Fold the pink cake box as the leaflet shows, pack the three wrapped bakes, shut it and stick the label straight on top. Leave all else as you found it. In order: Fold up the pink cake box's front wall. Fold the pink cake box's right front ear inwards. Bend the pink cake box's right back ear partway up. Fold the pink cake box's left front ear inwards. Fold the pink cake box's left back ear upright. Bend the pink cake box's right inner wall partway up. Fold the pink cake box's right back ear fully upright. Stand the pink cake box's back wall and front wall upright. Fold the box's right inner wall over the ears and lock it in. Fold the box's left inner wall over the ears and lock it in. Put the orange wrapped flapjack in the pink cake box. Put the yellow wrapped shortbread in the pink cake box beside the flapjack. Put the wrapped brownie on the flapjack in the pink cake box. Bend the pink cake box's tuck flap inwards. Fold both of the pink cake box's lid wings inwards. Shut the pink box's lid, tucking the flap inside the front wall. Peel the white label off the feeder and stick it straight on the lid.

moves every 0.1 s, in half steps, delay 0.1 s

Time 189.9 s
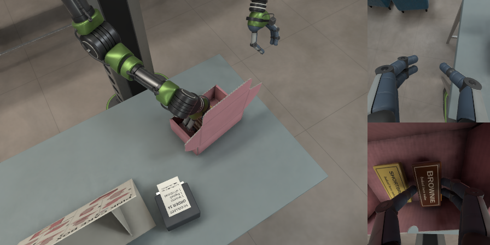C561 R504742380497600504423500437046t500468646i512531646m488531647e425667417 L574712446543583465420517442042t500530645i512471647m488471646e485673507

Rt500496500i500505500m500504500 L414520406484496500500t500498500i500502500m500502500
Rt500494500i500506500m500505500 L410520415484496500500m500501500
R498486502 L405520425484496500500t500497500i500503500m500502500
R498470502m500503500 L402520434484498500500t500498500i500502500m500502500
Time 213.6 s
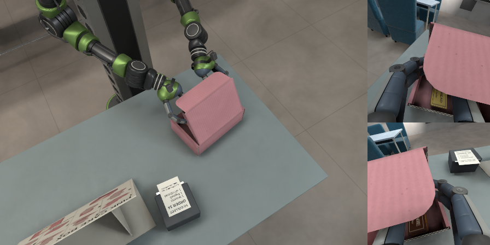C561 R493716369549542424414507449000t500491644i512507645m488506645e382670449 L530716401566543438434493425000t500508644i512493645m488494646e477670527

R491500495499482508500 L509500509506514497500t500503500i500497500m500497500
R491500493499482508500 L509500509506514497500t500504500i500496500m500497500
R491500495499482508500 L509498509506514497500t500507500i500492500m500491500
R491500495499484506500 L506498513506514497500t500507501i500493501m500491500
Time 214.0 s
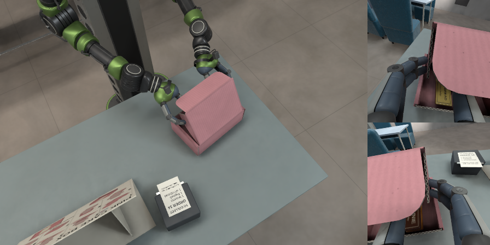C561 R492716368554544428419503441000t500491644i512506645m488506645e383670450 L532716402561544434428497430005t500512645i512489645m488490646e475670527

R494500497499488504500 L488498527506510499500m500491500
L470500544m500496501
L460498557504502503500m500500501
L463498564503500506500t500501500
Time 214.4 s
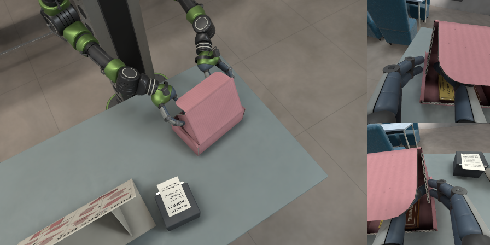C561 R491716367558545432424501436000t500491644i512505645m488507645e384670451 L531716406558546432424500435020t500518645i512483646m488480646e473670529

L480494562503500510500m500502500
L498492558502500516500
L524486548501500520500
L546478532499500526500
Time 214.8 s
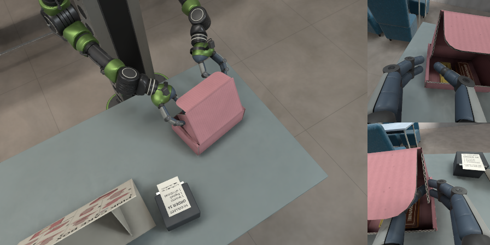C561 R491716367558545432424501435000t500491644i512505645m488507645e384670451 L527716416555549433424497435020t500519646i512483646m488482647e467667536

L572468508496496530500
L589460482496494532500
L597454454497494534500
L595452436499498536500
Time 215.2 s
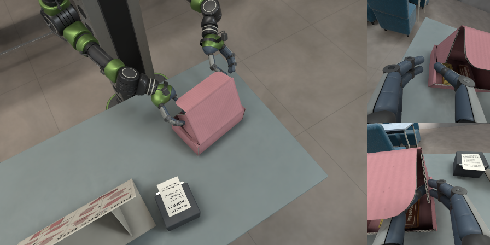C561 R491716367558545432424501435000t500491644i512505645m488507645e384670451 L536712418548557433426484434020t500519646i512483646m488482647e464668529

L579454424503504539500
L561456419505508541500
L537460418511514542500
L515464417515518542500
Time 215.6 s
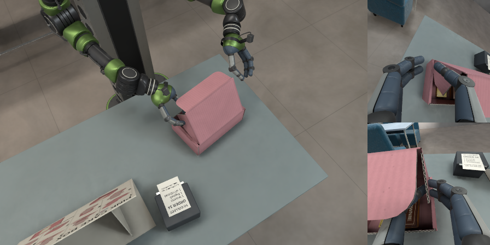C561 R491716367558545432424501435000t500491644i512505645m488507645e384670451 L549705407534566433430470435020t500519646i512483646m488482647e478672513

L491470414520522543500
L469476413526524544500
L445480410534530545500
L423486409540532548500
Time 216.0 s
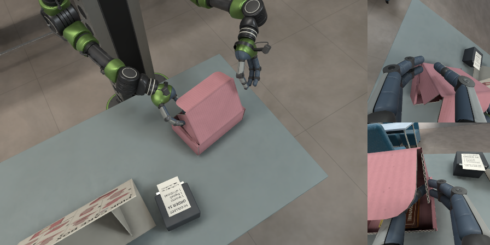C561 R491716367558545432424501435000t500491644i512505645m488507645e384670451 L549700393510578438432460439020t500519646i512483646m488482647e494672499

L400490406550538549500
L387494410554538548500
L410494436542530534500
L446496467526516520500
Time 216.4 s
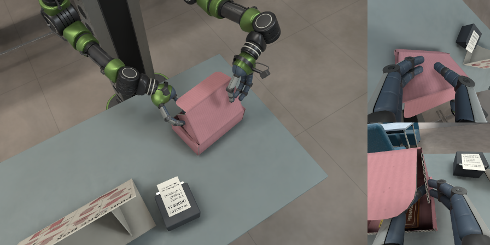C561 R491716367558545432424501435000t500491644i512505645m488507645e384670451 L534699379478589461432457441020t500519646i512483646m488482647e506665479

hold
R500500502
hold
hold
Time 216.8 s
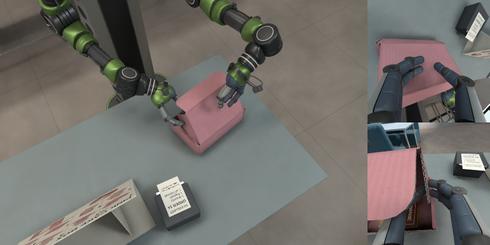C561 R491716367558545432424501435000t500491644i512505645m488507645e384670452 L527699375468591473431458441020t500519646i512483646m488482647e509662472

hold
Rt500509496i500490495m500494497 L495504507
Rt500503499i500496499m500498499 L490510515
Rt500499500i500501500m500501500 L485514522
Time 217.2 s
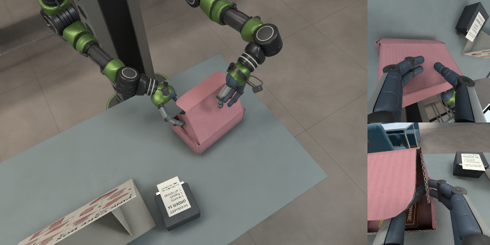C561 R491716367558545432424501435000t500491644i512505645m488507645e384670452 L527699375468591473431458441020t500519646i512483646m488482647e509662472

Rt500498500i500502500m500502500 L485514522
Rt500497500i500503500m500503500 L488508517
R497498504t500496500i500504500m500504500
R483498522t500487500i500515500m500514500
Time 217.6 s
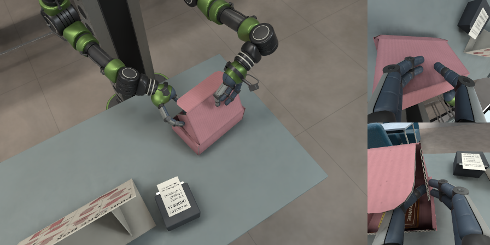C561 R491716367558545432424501435004t500488645i512508645m488510646e384670451 L525701378468591473431458441020t500519646i512483646m488482647e507664475

R466498542500500502500t500480501i500523501m500522501
R452498558499500504500t500474501i500526501m500526501
R445498561497498506500t500472501i500529501m500529501 Lm500499500
R446498557495494509500t500477500i500525500m500524500
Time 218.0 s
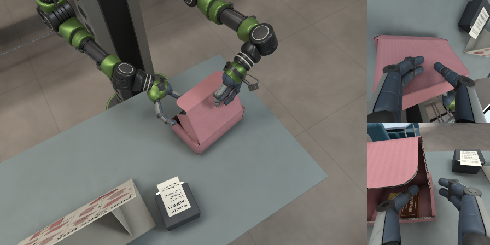C561 R486716373557546432424500435049t500466646i512531646m488532647e380669455 L525702378468591473431458441019t500519646i512483646m488483647e506664475

R447496551490492513500i500517500 L500500502
R455492547485486518500
R464484542483482524500
R485472538480474532500
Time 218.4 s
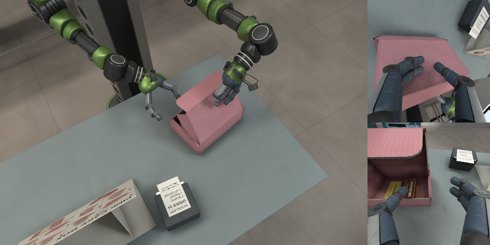C561 R478716382557547433428490432086t500448646i512551647m488551647e371665462 L525702378468591473431458441020t500519646i512483646m488482646e506664475

R503462537477470537500
R522454535476464545500
R534450533473460549500
R542450532473458551500
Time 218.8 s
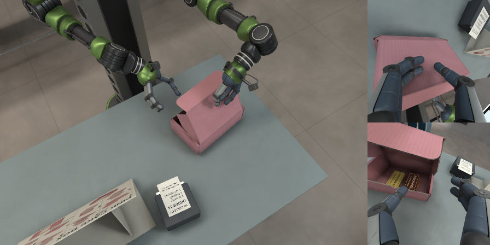C561 R479710388559551437445468423087t500447646i512552647m488552647e368664461 L525702378468591473431458441020t500519646i512483646m488482646e506664475

R546454532473458553500
R548462535473458553500 Lm500499501
R550468537471460553500
R549476539471458553500
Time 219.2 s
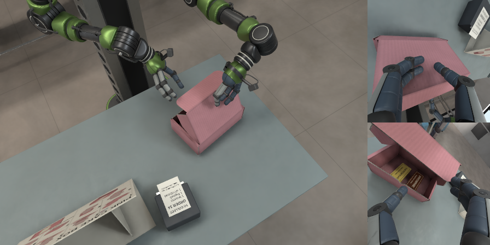C561 R486703393557559443477444420087t500447646i512552647m488552647e373668451 L525702378468591473431458441020t500519646i512483646m488482647e506664475

R551484539473458553500
R555494540473458553500 Lm500498500
R557500542473458553500
R559508544473458553500
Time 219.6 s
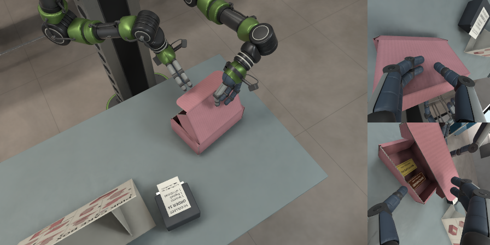C561 R495701399552566445514431429087t500447646i512552647m488552647e385672441 L525702378468591473431458441020t500519646i512483646m488482647e506664475

R557514544475460549500
R540512532483472536500
R522506519
R507502509497494508500 L498498502
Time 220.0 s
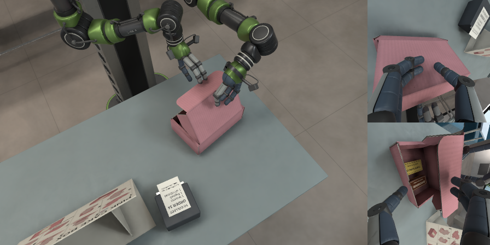C561 R503703405545571447544430444087t500447646i512552647m488552647e401673437 L525702378468591473431458441020t500519646i512483646m488482646e506664475

hold
hold
hold
R498498500
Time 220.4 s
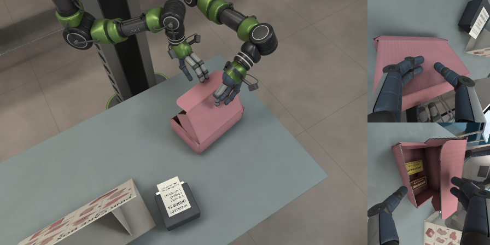C561 R504704405545572447546430445087t500447646i512552647m488552647e404673437 L525702378468591473431458441020t500519646i512483646m488481647e506664475

R498502500498500498500t500495500i500504500m500504500 Lm500500501
R496524501491498493500
R494552501484496486500t500496500
R499570496478496481500
R506572489477496479500
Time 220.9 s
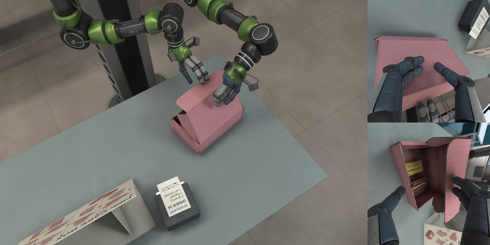C561 R504708405548567444544426449095t500443646i512555647m488555647e401673437 L525702378468591473431458441020t500519646i512483646m488481647e506664475

R515566480478498481500
R519558476482498483500 Lm500501499
R519544478484500484500
R516530484484500484500
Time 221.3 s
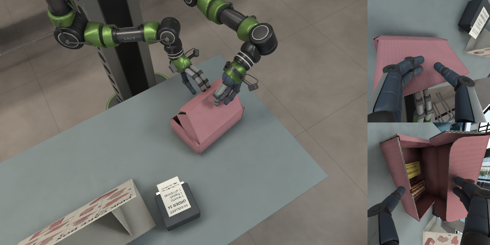C561 R506718402555554437536416459097t500443646i512557646m488557646e396673437 L525702378468591473431458441020t500519646i512483646m488482647e506664475

R509516491487500488500
hold
Ri500498501m500498501
hold
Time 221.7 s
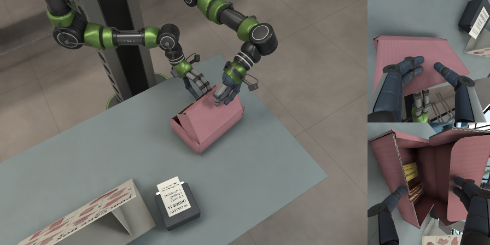C561 R508721400559546433531411465097t500443646i512557646m488557646e395673437 L525702378468591473431458441020t500519646i512483646m488482646e506664475

Ri500497501
R500500500500500500500i500497500m500497500
R500502500498500498500t500508500i500492500m500492500 L497502504
Rt500512500i500489500m500489500 L495506507498498500500
R498506502497500496500t500499500i500488500m500488500 L490510513498496498500
R496508503495500495500t500496500i500488500m500488500 L485510518496496497500
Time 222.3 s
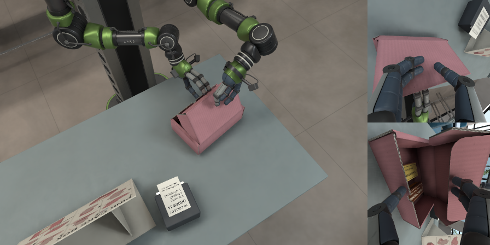C561 R508721400559545433530411466088t500447645i512552647m488552647e394673437 L525702378468591472431458441019t500519646i512483646m488483646e506664475

R493510505493500495500i500488500m500488500 L483510520497496496500m500499501
R493512507493500495500i500488500m500488500 L483508520497496496500m500498501
R495512507493500493500i500488500m500488500 L481508520497496496500
R495514507493500493500t500501500i500497500m500497500 L481508520494498497500
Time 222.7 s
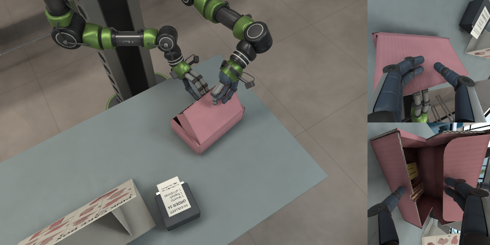C561 R507723400560541432527409469079t500443645i512539647m488539647e393672437 L523704381470591470432458440019t500519646i512483646m488483646e503666480

R495514507495500493500t500508500i500497499m500497499 L481510520494498497500
R495514507493500495500t500516500i500494498m500494498 L483512520494498497500
R495514505493500493500t500522499i500488498m500488498 L481514520497496496500m500498500
R495514505493500495500t500520498i500487498m500487498 L483514518495496495500
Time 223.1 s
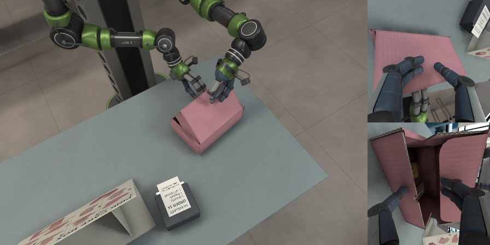C561 R506725401561537430524407472065t500449646i512531646m488532646e391672437 L520705384473590467432457441020t500519646i512483646m488482647e500668484

R495514505493500493500t500518498i500487498m500487498 L483514518493496493500
R495514505493500493500t500516497i500490498m500490498 L483514518493496493500
R495518505493500493500t500514497i500494499m500494499 L483516518493494493500
R496516503493500493500t500509499i500499501m500499501 L483514518491494493500
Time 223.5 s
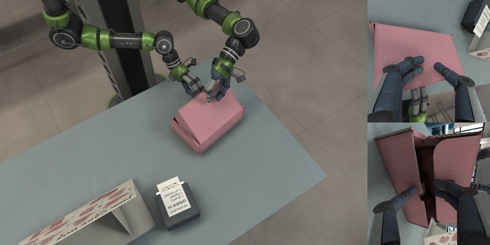C561 R506727402562532429521405476031t500470644i512517643m488518643e391672437 L518707386477590463432458441020t500519646i512483646m488482646e496670489

R496516503493500493500t500502501i500504502m500504502 L483516518491494493500
R496514503493500493500t500497502i500507502m500507502 L483518518491496493500m500498501
R496516503493500493500t500494502i500508502m500508502 L484520516493496493500
R497514504493500493500t500494502i500507502m500507502 L486520516493496495500
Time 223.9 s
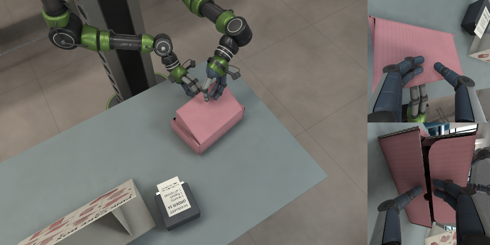C561 R505730403563527427517404480024t500476643i512518644m488518644e390672437 L516710389481589458432458441020t500519646i512483646m488482646e492671495

R497512504i500509502m500509502 L488516513495496495500
Rt500498501i500509502m500509502
Ri500509502m500509502
Ri500507501m500507501 L496504503
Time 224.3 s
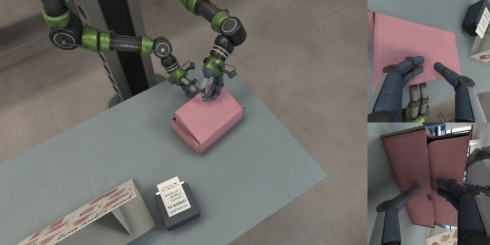C561 R505732403564523427515403483037t500471645i512525646m488525646e391672437 L515712390485588455431458441020t500519646i512483646m488482646e489672499

Ri500506501
R498498502 L498498502500500500500
Lm500498502
Ri500503500 L500498500
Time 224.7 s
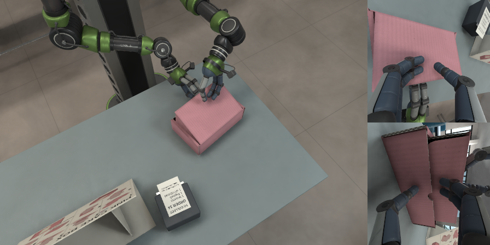C561 R505732403564522427515403483042t500471645i512530647m488530647e391672437 L514713391485588455431458441020t500519646i512483646m488482646e489672500

R500500500i500502500m500501500
Ri500501500
Rm500499500
Ri500499500 Lm500498500
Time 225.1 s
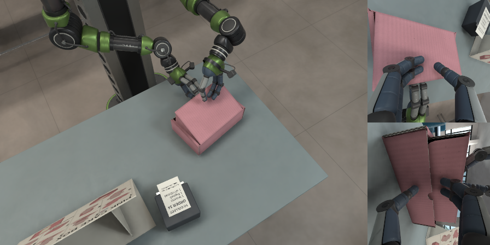C561 R504732404564522427514403483043t500471645i512531647m488531647e390672437 L514712390485588455431458441020t500519646i512483646m488482647e489672499

Rm500498500 L498502502
R502498498 L496504501m500497500
Ri500498500m500498500
R502498498m500498500 L496504501
Ri500499500
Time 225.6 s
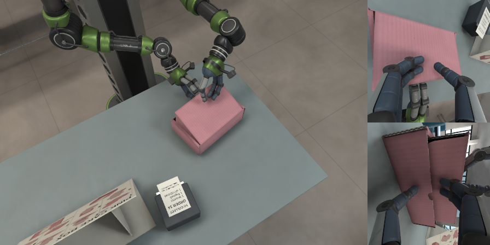C561 R505732403564522427514403483041t500471645i512529647m488529647e391672437 L514713390485588455431458441020t500519646i512483646m488482647e489672499

Rm500499500
Ri500500501
Rm500500501
hold
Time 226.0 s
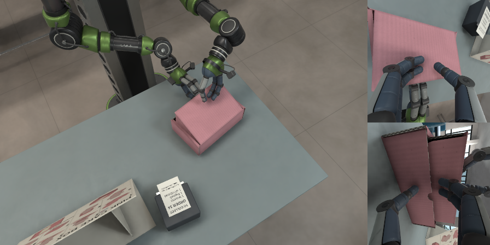C561 R505732403564522427514403483039t500471645i512527646m488527646e391672437 L514713390485588455431458441020t500519646i512483646m488481647e489672500

R500498502 L498502502
R497496504m500501500 L498506502m500499500
R495496505i500502500 L498508502
R493496507m500502500 L496510501
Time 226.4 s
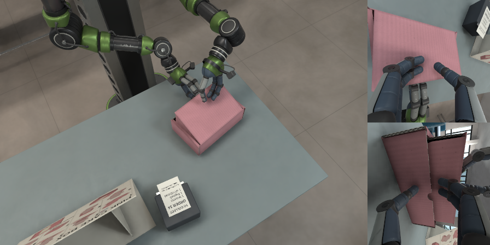C561 R505732404564522427514403483039t500471645i512526647m488527647e391672437 L514713390485588455431458441020t500519646i512483646m488482646e489672500

R493494507i500503500 L494512503498498500500
R489490509 L493514505496498497500m500498501
R481478508 L491516507
R465466505i500499500 L491518507496498497500
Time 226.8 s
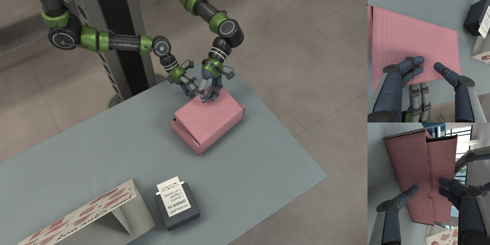C561 R504731405564523427515403483041t500471645i512529647m488528647e390672436 L514715391486588454432458440020t500519646i512483646m488482646e489672500

R443446501i500499500 L491518507496496497500
R426436494 L491520509495496495500m500498501
R419438485 L489522511495496495500
R423446476 L488524513493496493500
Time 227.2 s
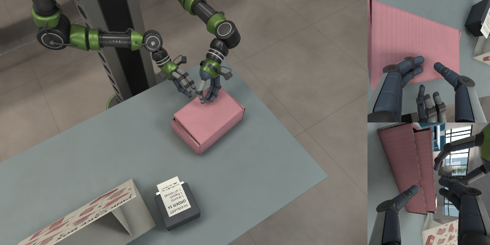C561 R495723405564523427515403482040t500471645i512528647m488528647e381671435 L513718392488587452432458440020t500519646i512483646m488482646e487672503

R425454470 L488528515
R435462471 L488528515495496495500m500498501
R454474482 L492524511
R477484491498500500500 L495520507
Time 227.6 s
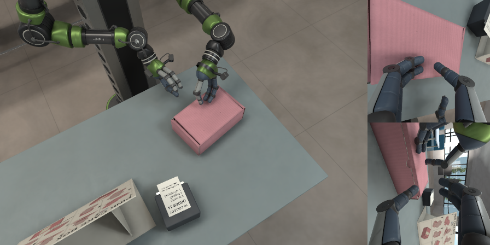C561 R483716400564523427515403482040t500471645i512528647m488528647e367667436 L511723394492586449432458440020t500519646i512483646m488482646e485673506

L497516504
R498498500 L497508504
L498480502
L498452502m500497502
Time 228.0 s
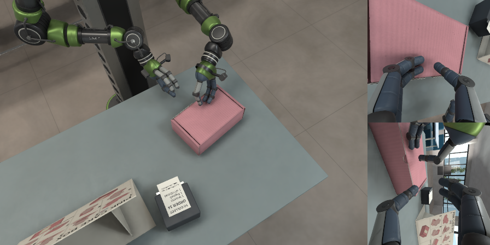C561 R482714399564523427515403483040t500471645i512528647m488528647e364666437 L511725394492585448432458440020t500519646i512483646m488483646e484673508

L500430500m500499501
L500430500m500501499
L500450500
hold
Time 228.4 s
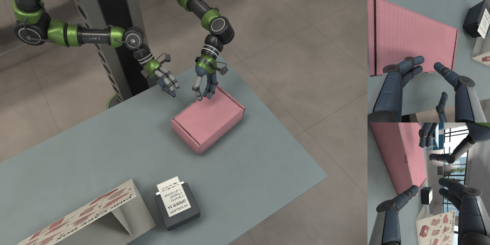C561 R482714399564522427515403483040t500471645i512528647m488528647e364666437 L510715394492585448432458440020t500519646i512483646m488481647e484673508

hold
L500496502
hold
Rt500501500i500498500m500498500
R494500473502504500500t500505500i500495500m500494500 L511500522503502490500
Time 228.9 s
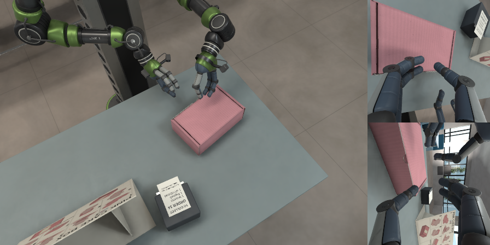C561 R482715399564522427515403483040t500471645i512528647m488528647e364666437 L511713394492585448432458440020t500519646i512483646m488482646e484673508

R489504434504508503500i500495500 L526502548507502479500
R483504399504512503500t500504500i500495500m500494500 L539504570512504469500
R480506380504516503500t500504500i500496500m500496500 L545504583513504465500
R476506374504516503500t500504499i500497499m500497499 L549502587515504462500
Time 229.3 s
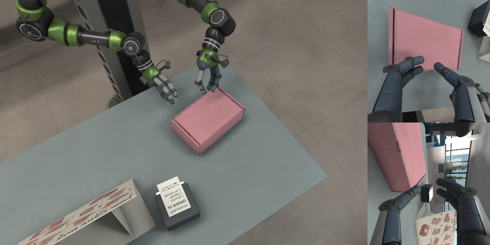C561 R480715389561524425515403481030t500476645i512523647m488522647e365666442 L515714401501588452427468440020t500519646i512483646m488482646e482673511

R477506372506516503500t500500501i500499500m500499500 L551504587515504462500
R477506372505516505500t500503499i500497499m500497499 L551504587517504462500
R479506372505518505500t500500501i500500501m500500501 L551504585517504462500
R479506372505518505500t500503499i500498499m500498499 L549504587517504462500
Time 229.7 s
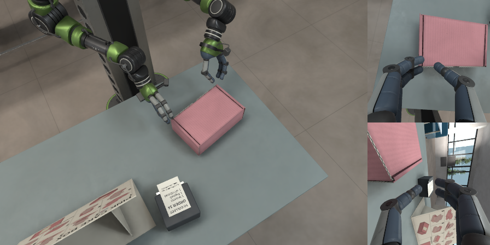C561 R476717368554528420515404477025t500478645i512520646m488520646e374668451 L524715415519589459421489440020t500519646i512483646m488482646e477672518

R479504372506518503500t500500501i500500501m500501500 L549504587515504462500
R478508374506516503500 L549506587515504462500
R482510379506516503500i500501500 L547506587515504462500
R489518386503516504500 L537504568514504470500
